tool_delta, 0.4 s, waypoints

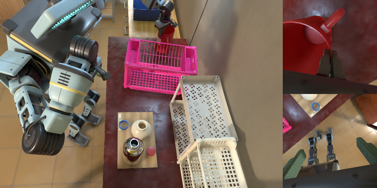R -135 726 474, 0 100 0, -38 0 -93, 110. L 229 1040 1131, -1 100 1, -79 -1 -61, 4. Base. Camera 1211, 8 85 52, 100 -9 0

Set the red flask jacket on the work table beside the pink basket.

R500500499 L500500491501500501497 B500501500
